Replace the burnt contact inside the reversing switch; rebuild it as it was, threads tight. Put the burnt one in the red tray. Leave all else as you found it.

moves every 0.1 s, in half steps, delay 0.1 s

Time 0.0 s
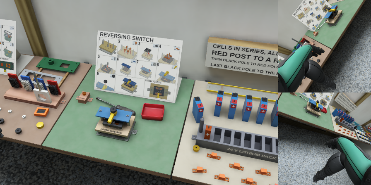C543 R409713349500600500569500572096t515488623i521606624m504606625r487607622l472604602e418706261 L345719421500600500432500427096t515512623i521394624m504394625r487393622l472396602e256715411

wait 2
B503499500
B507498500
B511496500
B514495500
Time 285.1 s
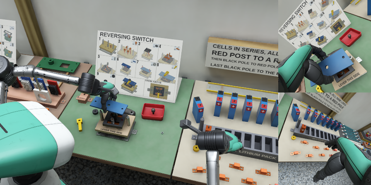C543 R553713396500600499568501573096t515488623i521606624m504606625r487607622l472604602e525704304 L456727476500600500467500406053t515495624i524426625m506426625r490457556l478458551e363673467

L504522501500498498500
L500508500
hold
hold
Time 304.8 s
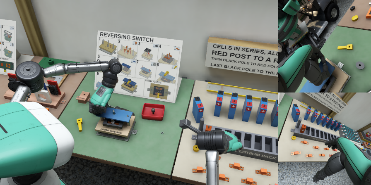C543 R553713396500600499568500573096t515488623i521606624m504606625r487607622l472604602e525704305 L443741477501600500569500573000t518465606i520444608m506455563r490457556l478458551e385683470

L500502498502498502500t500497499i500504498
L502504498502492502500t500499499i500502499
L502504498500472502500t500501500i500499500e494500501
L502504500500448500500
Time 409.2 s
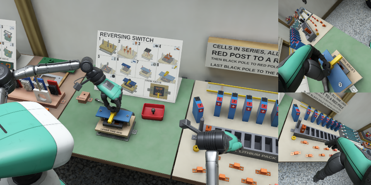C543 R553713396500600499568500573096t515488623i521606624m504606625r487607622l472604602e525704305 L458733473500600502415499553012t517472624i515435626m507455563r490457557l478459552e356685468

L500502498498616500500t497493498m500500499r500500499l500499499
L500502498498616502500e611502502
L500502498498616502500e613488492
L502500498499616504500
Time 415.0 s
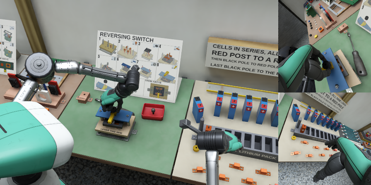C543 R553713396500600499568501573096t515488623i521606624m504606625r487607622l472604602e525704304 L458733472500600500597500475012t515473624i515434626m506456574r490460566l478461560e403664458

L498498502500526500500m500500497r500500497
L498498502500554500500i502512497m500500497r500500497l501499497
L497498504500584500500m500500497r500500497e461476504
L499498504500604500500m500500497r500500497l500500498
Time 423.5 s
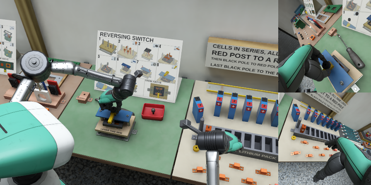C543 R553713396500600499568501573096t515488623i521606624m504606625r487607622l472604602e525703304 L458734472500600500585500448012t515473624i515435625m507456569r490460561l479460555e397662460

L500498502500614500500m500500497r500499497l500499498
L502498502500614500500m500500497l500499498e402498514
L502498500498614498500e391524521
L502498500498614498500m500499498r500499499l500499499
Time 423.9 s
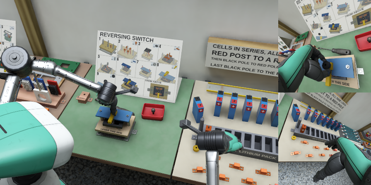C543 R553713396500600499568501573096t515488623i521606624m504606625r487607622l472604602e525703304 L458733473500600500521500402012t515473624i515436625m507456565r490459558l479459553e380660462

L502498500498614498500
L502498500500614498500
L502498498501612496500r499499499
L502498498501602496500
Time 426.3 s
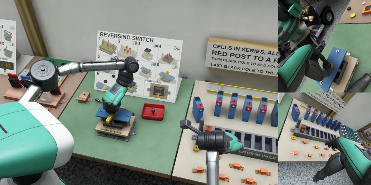C543 R553713396500600499568501573096t515488623i521606624m504606625r487607622l472604602e525704304 L458734472500600500577500564013t516473624i515436625m507455563r490457556l478458551e401677464

Lt500497499i500504499m500500501r500500501l500501501
L498498500500498500500t501499500i500501500m500499499r500499499l500499500
L500498500500490500500t501501500i500499500m500500498l500499499
L500498502500468500500t501501500m500500499
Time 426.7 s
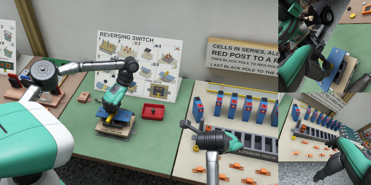C543 R553713396500600499568501573096t515488623i521606624m504606625r487607622l472604602e525704304 L458734472500600500577500564014t515474624i515435625m507455564r490458558l478459552e401677464

L498498502500442500500t500502500i500498500e476500510
L498498500500414500500t500503500i500498500
L500498500500396500500t500502500i500496500m500500501r500501501l500501501e432496519
L500500500498388500500m500501505r500502504
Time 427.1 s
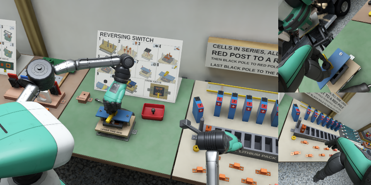C543 R553713396500600499568501573096t515488623i521606624m504606625r487607622l472604602e525704305 L458733473500600501547499588017t515476624i515433626m507455563r490457556l478458551e396678466

L500498500498386498500m500500506l500501503
L498500498498386498500m499500506r500503504l501502506
L500498500500386498500m499500506r500501505
L500498500500386498500m500500502l500500503
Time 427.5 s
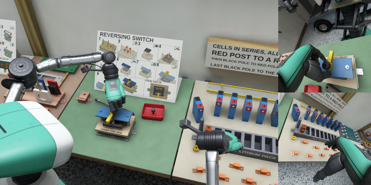C543 R553713396500600499568501573096t515488623i521606624m504606625r487607622l472604602e525703304 L458733473499600500479499598019t515477624i515429626m507456568r490459560l478459553e377678469

L500498498498386498500m500500502r500499503l500500502
L500498498498390498500m500500502r500500502e416482480
L500500498500398498500
L500498498500408498500m500500502r500500501l501500501
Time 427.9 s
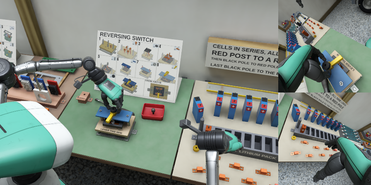C543 R553713396500600499568501573096t515488623i521606624m504606625r487607622l472604602e525704304 L458733473499600500410499544020t515477624i515429626m506456572r490460565l478460559e357676467

L500498498498414498500
L500500498498418500500e489482490
L501500496500418502500e500498500
L502500498500418502500e515512509
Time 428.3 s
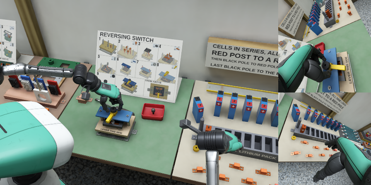C543 R553713396500600499568500573096t515488623i521606624m504606625r487607622l472604602e525704304 L458734473500600500402500482019t515477624i515429626m506456574r490460566l479461560e351671464

L504500503500410502500e533502511
L502500502500398502500
L502498500502388502500
L502498500502384502500e606456499
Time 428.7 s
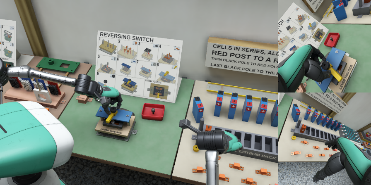C543 R553713396500600499568501573096t515488623i521606624m504606625r487607622l472604602e525704304 L458734473500600499425500433019t515477624i515429626m506456574r490460566l479460560e357671466

L500500500502384502500
L500500502502384502500e614470486
L498500500499384504500
L498500500499384504500e601488478
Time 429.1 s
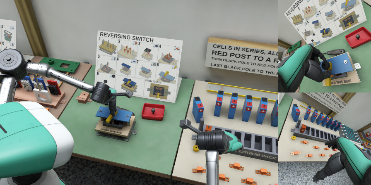C543 R553713396500600499568500573096t515488623i521606624m504606625r487607622l472604602e525704304 L459733473501600500507500400019t515477624i515429626m506456574r490460566l479460560e378664465

L498500498500384502500
L498498498500386502500e576508480
L498500498500396502500e562506480
L498500498500416502500e543502483
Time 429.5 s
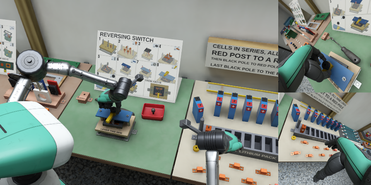C543 R553713396500600499568500573096t515488623i521606624m504606625r487607622l472604602e525704304 L458733473501600500578500437019t515477624i515429626m506456574r490460566l479460560e396664461

L500498498500446500500
L498500498500476500500
L498498500500494500500
hold
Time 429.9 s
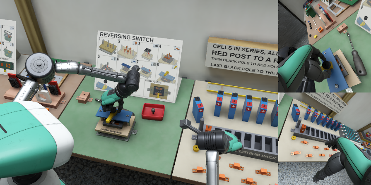C543 R553713396500600499568501573096t515488623i521606624m504606625r487607622l472604602e525704304 L458734472500600500597500475019t515477624i515429626m506456574r490460566l479460560e402665459

hold
L500500500t499496500i500506500
hold
Lt500496500i500506500
Lt500496500i500502499
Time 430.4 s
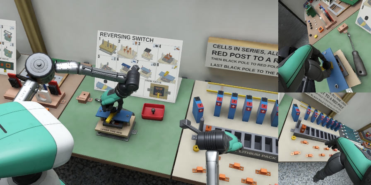C543 R553713396500600499568501573096t515488623i521606624m504606625r487607622l472604602e525704304 L458734472500600500597500475015t515474624i515433626m506456574r490460566l479460560e402665459

Lt501500500i500503499
Lt501494499i501509498m500500499r500500499l500500499
Lt501488497i502516496m500500497r500500497l500500497
Lt501482495i503520494
L500498502500512500500m500500497r500500497l501500497
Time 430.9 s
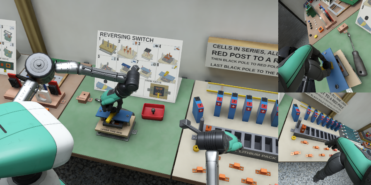C543 R553713396500600499568500573096t515488623i521606624m504606625r487607622l472604602e525704304 L458734472500600500597500475012t515472624i515435625m506456572r490460564l479460558e402665459

L500498502500536500500t502481494i503520493m500500497r500500497
L499498504500566500500m500500497l500500498
L499498504500592500500m500500497r500500497l500500498e455474505
L499498504498606498500m500500497l500500498
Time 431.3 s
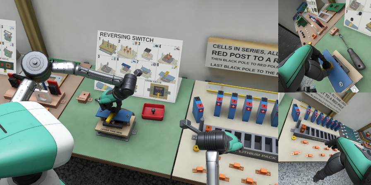C543 R553713396500600499568501573096t515488623i521606624m504606625r487607622l472604602e525704304 L458734473500600500583500445011t515472624i515436625m507456569r490460561l479460555e399663459

L500498502498612498500m500500497r500499497l500499498e425482512
L502498502500612500500
L502498502500612500500m500500497l500499498e409500513
L502500500498612498500r500499499e393528521
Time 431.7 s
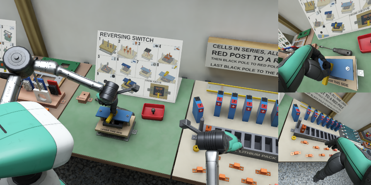C543 R553713396500600499568500573096t515488623i521606624m504606625r487607622l472604602e525704304 L458733473500600500519500402011t515472624i515436625m507456565r490459558l479459553e384660462

L502500500498612498500
L502500500500612498500
L502500500500614498500m500499499r499499499l500499499
L502498498501608496500
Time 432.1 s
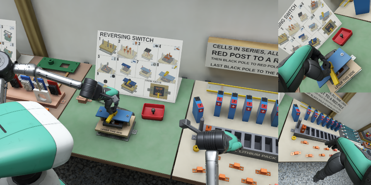C543 R553713397500600499568500573096t515488623i521606624m504606625r487607622l472604602e525704304 L458733474499600500443500418011t516472624i515436625m507456563r490459557l478459551e363667465

L500498498499598496500
L500498498500592498500
L502498498500590498500
L502498498500590498500e502540511
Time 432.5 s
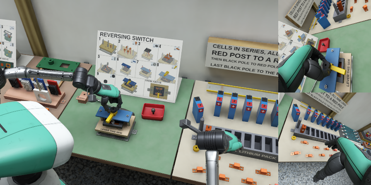C543 R553713397500600499568501573096t515488623i521606624m504606625r487607622l472604602e525704304 L458734474499600500403499474012t516472624i515436625m507455563r490458556l478458551e350676465

Re500504502 L500498498500594498500e520550515
L500500498502602498500
L501500496500598498500
L501498496500582498500t499481494r500499499
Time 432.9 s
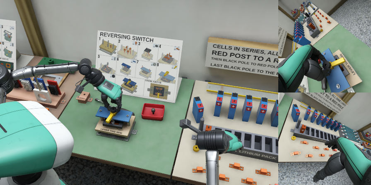C543 R553713397500600499568500573096t515488623i521606624m504606625r487607622l472604602e525704305 L458734474500600500409500541012t517472624i515436625m507455563r490458556l478458551e354684468

L499498496500558500500t498484495i503517495
L499498496500530500500t498490497i502511497
Lt498492498i501509498
Lt499492498
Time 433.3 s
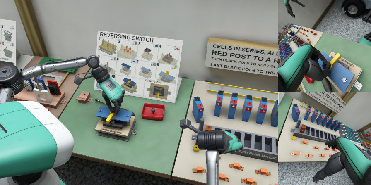C543 R553713397500600499568501573096t515488623i521606624m504606625r487607622l472604602e525704305 L458734473500600500428501569012t515473624i515436625m507455563r490457556l478458550e363687470

hold
L500500500500506500500i502509498
L500500500500516500500
L500500500500530500500
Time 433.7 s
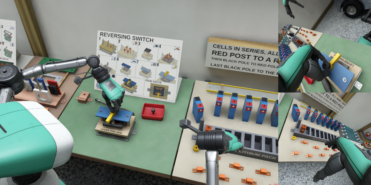C543 R553713396500600499568500573096t515488623i521606624m504606625r487607622l472604602e525704305 L458734473500600499430501572013t515473624i515436626m507455563r490457556l478458550e363687470

L500500498502544500500e542498505
Re500498498 L500500498502552500500
L500498500502556500500t500490497i501509497
L500498500500556500500t499488497i501511496
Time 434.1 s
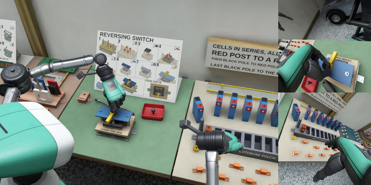C543 R553713397500600499568501573096t515488623i521606624m504606625r487607622l472604602e525705305 L458734473500600500456500590012t515473624i516436626m507455563r490457556l478458550e370687471

L498500498500556502500t499492498i501508497
L498498498500556502500t499490498i502510497
L498498498500556500500t498488497i502512497
L500498498500548500500t498486496i502514496e546496493
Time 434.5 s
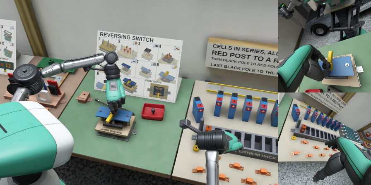C543 R553713397500600499568501573096t515488623i521606624m504606625r487607622l472604602e525704305 L458734473500600499495501600012t516472624i515436625m507455563r490457556l478458550e382687470

L500498498502536500500t498484495i503516495
L498498500502524500500t498482494i503518494
L498498500500520500500t497481494
L498500498500518500500i503519493
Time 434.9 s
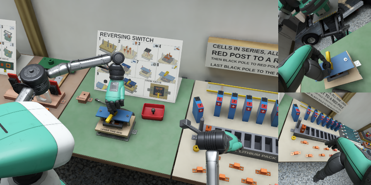C543 R553713396500600499568500573096t515488623i521606624m504606625r487607622l472604602e525704305 L458734473500600500517500599011t517472624i515436625m507455562r490457556l478458550e388687469

L498500498500518500500
L498498500502518500500
L498498500502514500500
L500498500500512500500
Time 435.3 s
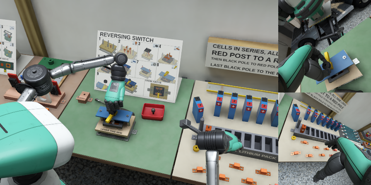C543 R553713396500600499568501573096t515488623i521606624m504606625r487607622l472604602e525704305 L458734473500600500529500596011t517472624i515437625m507455562r490457556l478458550e391687469

L498498500500512500500
L498500500500510500500
L500500500500498500500
hold
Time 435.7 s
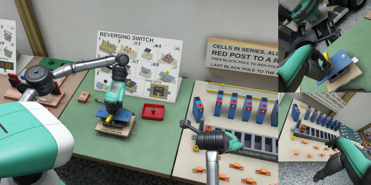C543 R553713396500600499568501573096t515488623i521606624m504606625r487607622l472604602e525704305 L458734473500600500537500593011t517472624i515437625m507455562r490457556l478458550e393687468

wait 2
Lt496482494
Lt497488496i502512496
L498498500t499497499i500503499
Lt500501500i500499500
Lt500501500i500499500
L500498500t500502500i500498500
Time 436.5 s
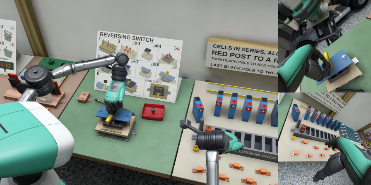C543 R553713396500600499568501573096t515488623i521606624m504606625r487607622l472604602e525704305 L458734473500600500534500594014t517474624i515434625m507455562r490457556l478458550e392687468

Lt500502500i500498500
Lt499505500i500494500m500501503r500501502l500501501
Lt499504500m500502507r500502506l501502505
Lt498503500m500502507r500501504l500501504
Lm499500506r500503504l500500504
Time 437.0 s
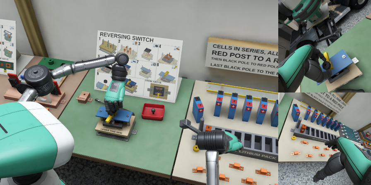C543 R553713396500600499568501573096t515488623i521606624m504606625r487607622l472604602e525704305 L458734473500600500534500594020t516478624i515429625m507457567r490459559l478460553e393687468

Lm499499505r500501505l501501504
Lm500500502l501501504
L500492500m500500502r500499503l501501503
L500476498m500500502
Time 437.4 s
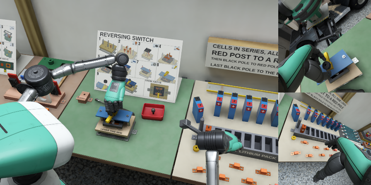C543 R553713396500600499568501573096t515488623i521606624m504606625r487607622l472604602e525704305 L458734473500600500534500594022t515479624i515428625m506457572r490460565l479461558e393687468

L495464493r500500501
L481470479
L466482462
L455492450e442494511
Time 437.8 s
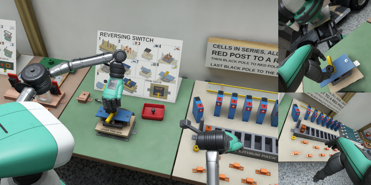C543 R553713396500600499568501573096t515488623i521606624m504606625r487607622l472604602e525704305 L456728470500600500534500594022t515479624i515428625m506457574r490460566l479461559e390685469

L452498446e438496508
L454508448e446498505
L463518455
L480534474
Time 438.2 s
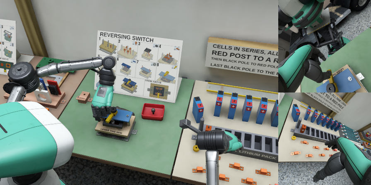C543 R553713396500600499568501573096t515488623i521606624m504606625r487607622l472604602e525704305 L447728460501600501534499594022t515479624i515428625m506457574r490460566l479461559e378685470

L495542491
L506540499
L509530497
L511516496
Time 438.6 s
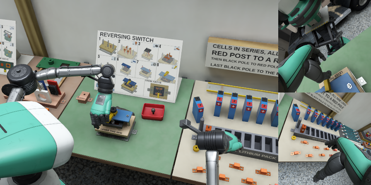C543 R553713397500600499568501573096t515488623i521606624m504606625r487607622l472604602e525704305 L446736457500600500534500594022t515479624i515428625m506457574r490460566l479461559e376688471

L511504496
L513500496
L511498498
L509498497t498500501
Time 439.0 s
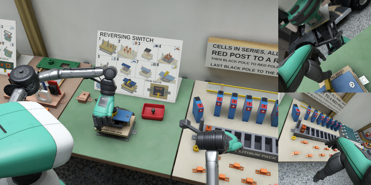C543 R553713396500600499568500573096t515488623i521606624m504606625r487607622l472604602e525704305 L448738457500600500534500594021t518478624i515428625m506457574r490460566l479461559e378689471

L504498499500500500500t496500501
Lt495501500
L502500498t494501500
Lt493501500
L504500499
L507500497t492501499
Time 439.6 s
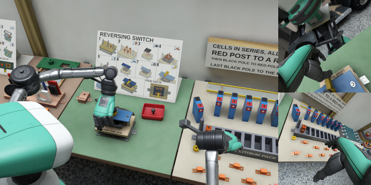C543 R553713396500600499568500573096t515488623i521606624m504606625r487607622l472604602e525704305 L448737457500600500534500594021t518478625i515428625m506457574r490460566l479461559e379689471

L509500497
L509500497t491502499
L500500498500500500500t490502500
Lt489503500
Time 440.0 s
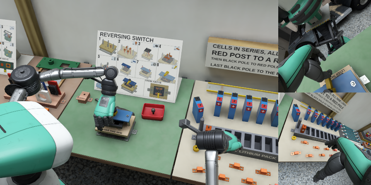C543 R553713397500600499568500573096t515488623i521606624m504606625r487607622l472604602e525704305 L449738457500600500534500594020t519477624i515428625m506457574r490460566l479461559e379689471

L502498498
Lt490502499
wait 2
Lt490502499
L507500497
L509500497
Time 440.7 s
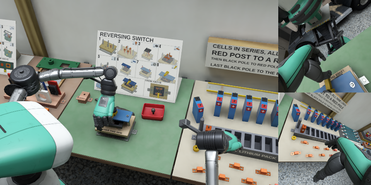C543 R553713396500600499568500573096t515488623i521606624m504606625r487607622l472604602e525704305 L448737457500600500533500594021t516478624i515428625m506457574r490460566l479461559e378689471

L511498498
L511498498t490502500
L511498496t489502500
L511498496
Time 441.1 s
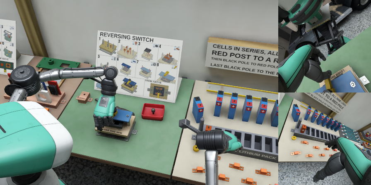C543 R553713397500600499568500573096t515488623i521606624m504606625r487607622l472604602e525704305 L448738457500600500533500594021t516478624i515428625m506457574r490460566l479461559e379689471

L511500496t489503499
L506500499500502500500t497502499
L506500499t497502499
L500500500500500500500t498502500
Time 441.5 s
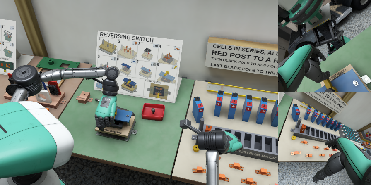C543 R553713396500600499568501573096t515488623i521606624m504606625r487607622l472604602e525704304 L450737456500600500533500594022t510479624i515428625m506457574r490460566l479461559e380689471

Lt499502500
hold
L500498500t501501500
Lt501501501
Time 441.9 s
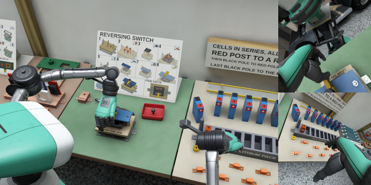C543 R553713396500600499568501573096t515488623i521606624m504606625r487607622l472604602e525704304 L450738456500600500533500594022t511479624i515428625m506457574r490460566l479461559e380689471

Lt502501501
Lt503499500
L500496500t503495500i500503500
L498482500500502500500t503494500i500505500
L498470502500498500500t502498500i500502500
L500470502500488500500t501494499i500506499m500500499
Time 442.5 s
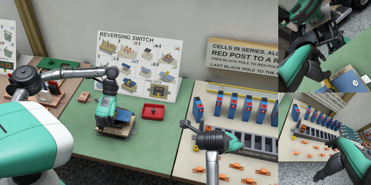C543 R553713396500600499568501573096t515488623i521606624m504606625r487607622l472604602e525704304 L450737456500600500533500594020t514478624i515429625m506457574r490460566l479461559e380689471

L503480505500476500500t500498500i500502500m500499500
L505488505500464500500t501493499i501507499m500500499r500500499
L503494505500458500500t500501500i500499500m500500501r500499500
L504498503500454500500e465496500
